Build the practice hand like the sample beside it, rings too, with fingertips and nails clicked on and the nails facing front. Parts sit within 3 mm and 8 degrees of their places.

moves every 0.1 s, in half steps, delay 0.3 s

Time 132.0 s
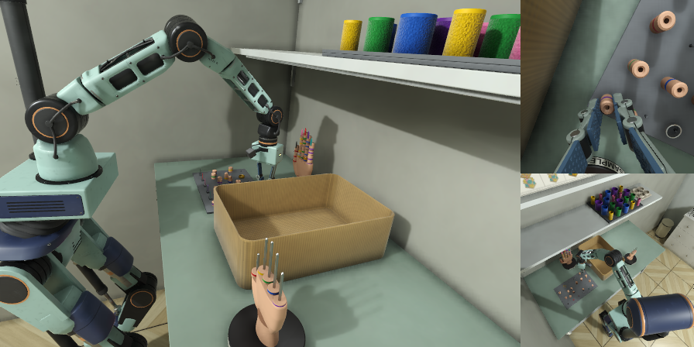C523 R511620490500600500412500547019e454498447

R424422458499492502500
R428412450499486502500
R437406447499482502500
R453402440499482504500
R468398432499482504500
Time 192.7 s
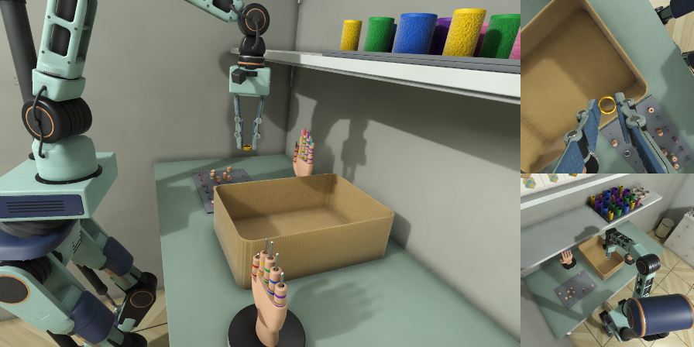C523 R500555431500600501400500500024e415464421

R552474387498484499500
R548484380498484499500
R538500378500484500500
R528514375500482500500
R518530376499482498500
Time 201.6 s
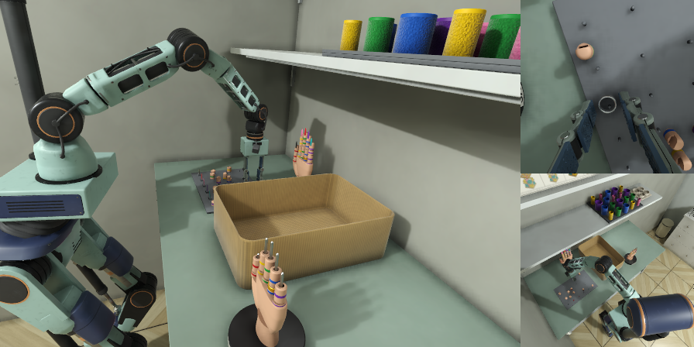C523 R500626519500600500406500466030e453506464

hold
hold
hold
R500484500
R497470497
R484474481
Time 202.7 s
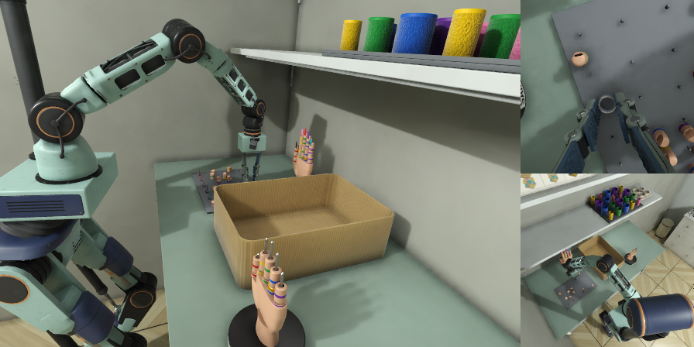C523 R497622515500600500406500466024e450500461

R478420403499500504500
R493412407
R507408411
R517408411
R525408411
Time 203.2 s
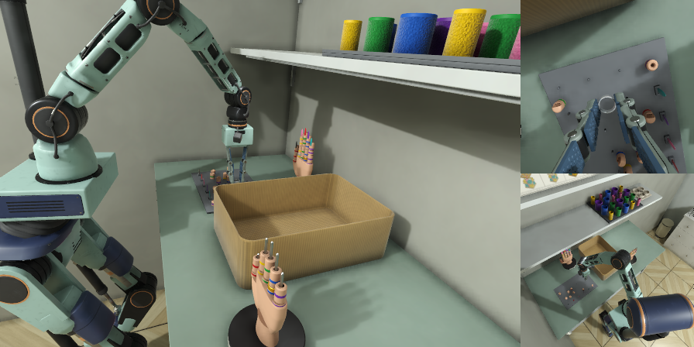C523 R486607490501600501406501466024e438479443

R529412411
R534418408
R535422404
R536430400
R538436394
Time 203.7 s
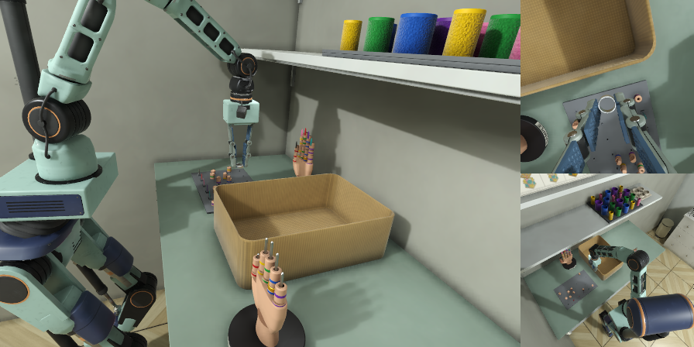C523 R492579463500600501406501466024e422467427

R539444390
R536454385
R533468382
R529476379
R526486375
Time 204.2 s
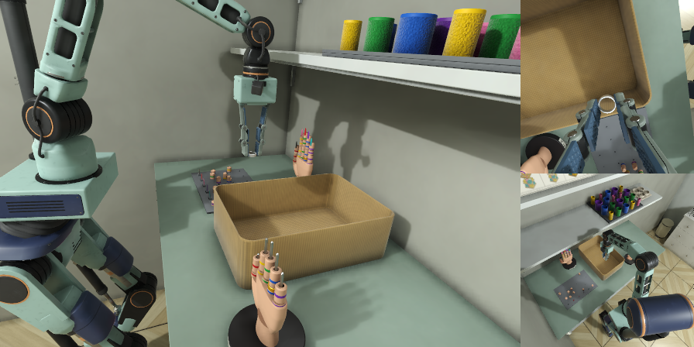C523 R502561434500600501406500466024e419466419

R522498374
R516508376
R512518373
R510528374
R506536380
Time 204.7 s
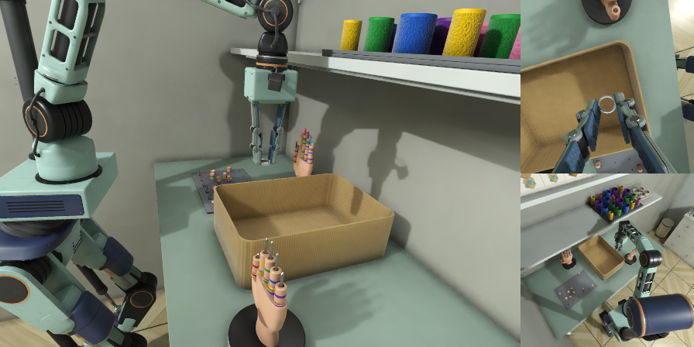C523 R509557404500600501406500466024e423469410

R500542388e518532445
R496544404498500499500
R497540433
R497530462
R498516485
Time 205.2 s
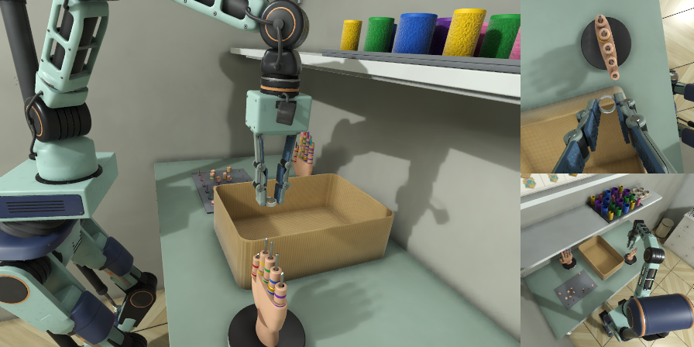C523 R511567367500600501406500466024e430478394

hold
hold
hold
hold
hold
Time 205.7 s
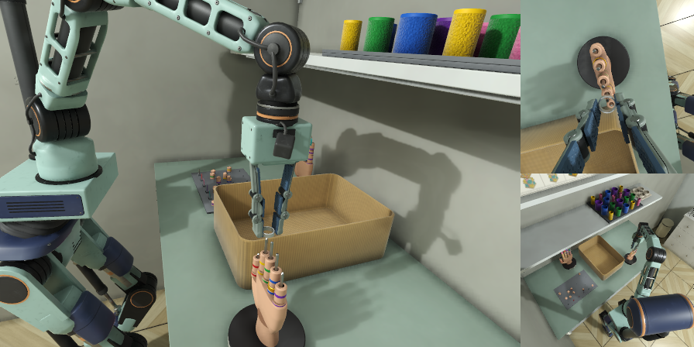C523 R510572360500600500406500466024e430480391

R500514500
R499530502501500498500
R499542502
R500546500
R500540500
R500532500
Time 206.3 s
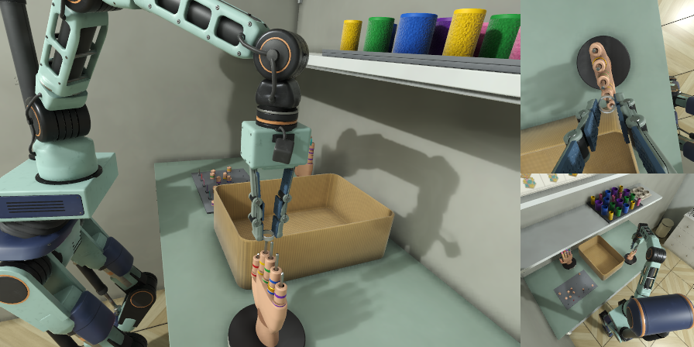C523 R510576360501600500406501466024e431481391

R500532500
R500540500
R500538500
R500528500
R500514500
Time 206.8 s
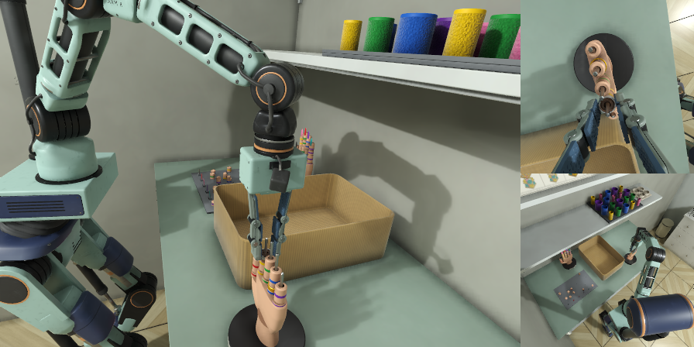C523 R510587360501600500406501466024e434484389

hold
hold
R500500500500500500513
hold
hold
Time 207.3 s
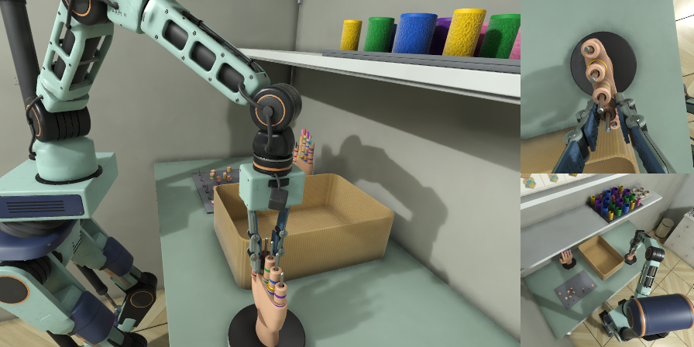C523 R510592360501600500406501466024e434485388

hold
hold
hold
R500482500
R500462500
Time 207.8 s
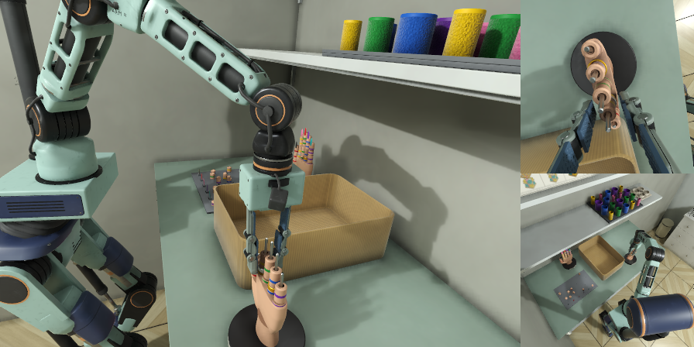C523 R510592360501600500406501466037e434485388

R499452502
R501450504
R505456522
R507462545
R511454571500504500500
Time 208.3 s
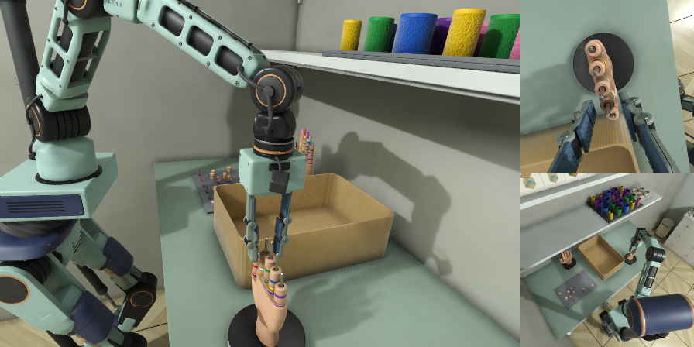C523 R510584360501600500406501466037e433483389

R514444588500510500500
R514436599499514502500
R509436600499518502500
R502438602500520500500
R495440606500522500500
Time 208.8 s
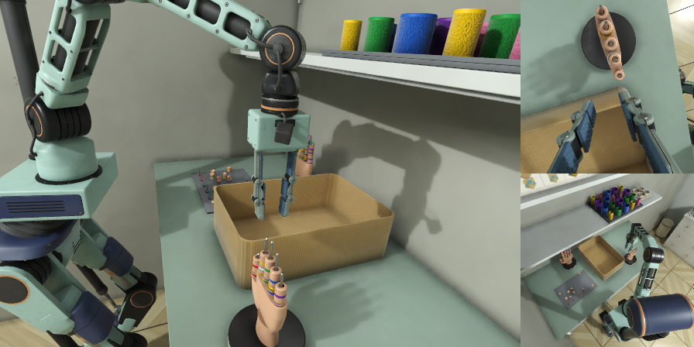C523 R513568380501600499404501472037e429476400

R486452610500522500500
R479464612502520501500
R469480612502520501500
R462494614502520501500
R455512610502520501500
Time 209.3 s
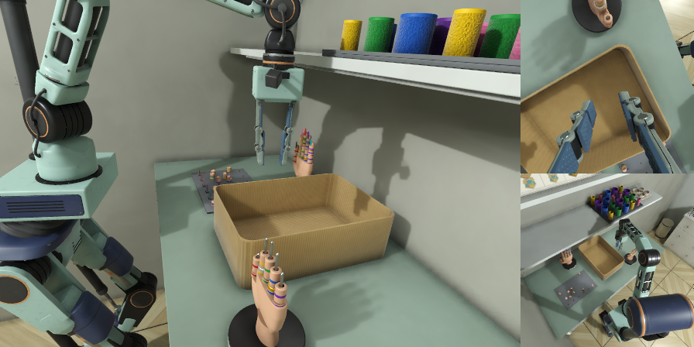C523 R510554410501600499400501491037e423469414

R452526605502522501500
R447540600501522502500
R444550595501520502500
R446560589500520500500
R445568585500520500500
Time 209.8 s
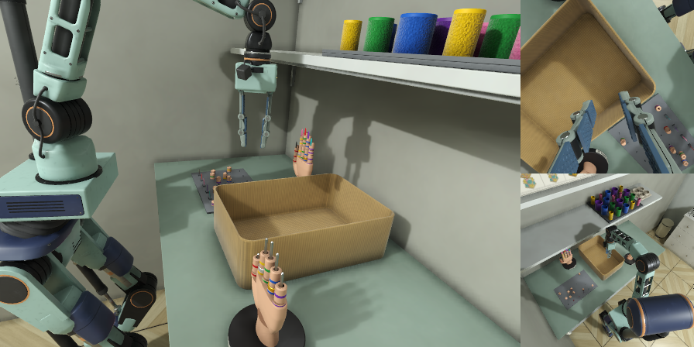C523 R498559440500600499401500512037e415464424

R444576579502520501500
R446580571502522501500
R450584566502522501500
R450590564502520501500
R452596556502518499500
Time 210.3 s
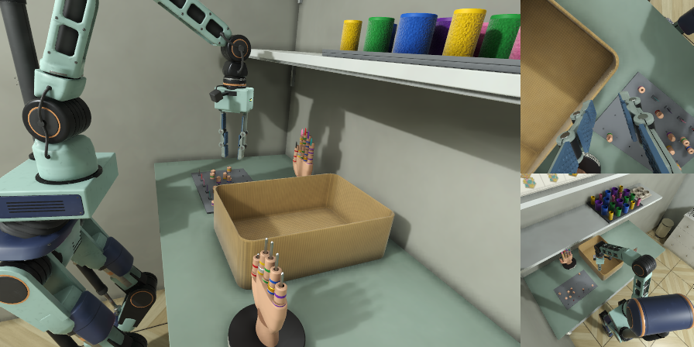C523 R482578462500600499405500531037e414464430

R456598549502518499500
R465596540502512501500
R475588531500506500500
R485566517
R492544506
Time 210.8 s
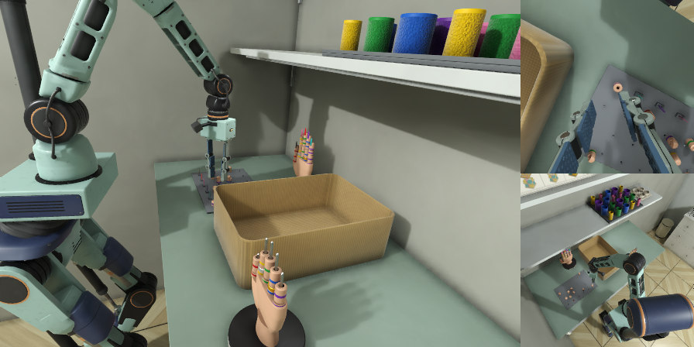C523 R471602476500600500411500546037e422467437

R498522501
hold
hold
hold
R502510499
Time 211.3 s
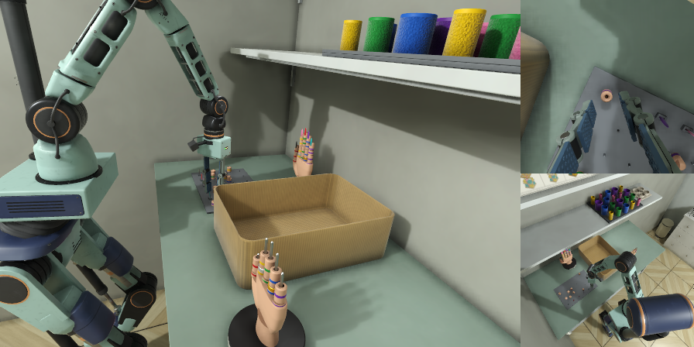C523 R468615479500600500412500547037e430474444

R502524499
R502538499
R502544501
R500538500
R500524500
R500510500
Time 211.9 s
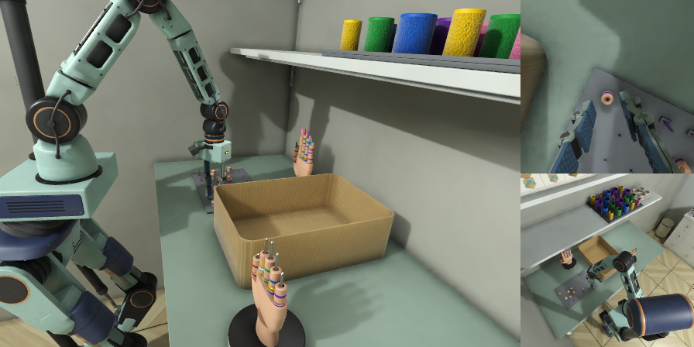C523 R468621479500600500412500547037e435478447

R500504500
hold
hold
R500500500500500500463
hold
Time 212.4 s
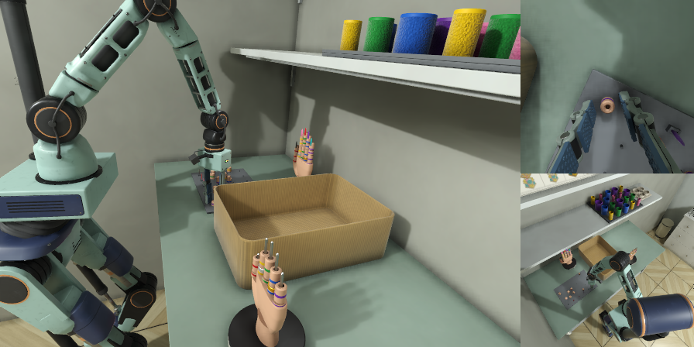C523 R468626479500600500412500547037e437480448

hold
hold
hold
hold
hold
hold
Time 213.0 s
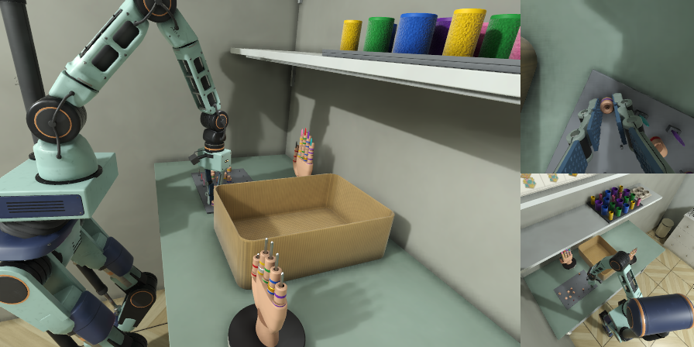C523 R468626479500600500412500547018e437480448

R500480500
R501456498
R506428491
R513408481499498502500
R521394468499492502500
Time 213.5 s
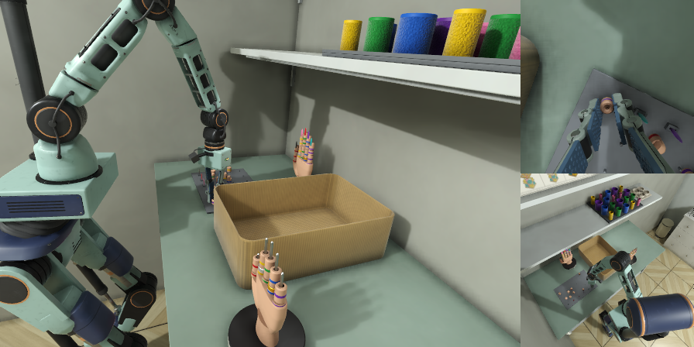C523 R469623479500600500412500547018e436479447

R529392458500488500500
R536394449499486502500
R539398444499484502500
R541404436499482502500
R545406429499480502500
